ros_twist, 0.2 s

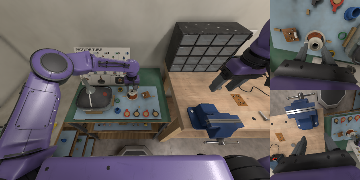R 352 -348 1098, 0 0 -100, -3 100 0, 60. L 537 13 840, 0 0 -100, -4 100 0, 48. Base. Camera 123 -1 1403, 58 -1 -81, -1 -100 0

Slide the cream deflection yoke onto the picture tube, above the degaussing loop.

right_twist: {linear: {x: 0.000, y: 0.000, z: 0.000}, angular: {x: 0.00, y: 0.00, z: 0.00}}
right_gripper: {position: 0.060}
left_twist: {linear: {x: -0.002, y: 0.003, z: -0.057}, angular: {x: 0.00, y: 0.00, z: 0.00}}
left_gripper: {position: 0.048}
cmd_vel: {linear: {x: 0.000, y: 0.000}, angular: {z: 0.00}}
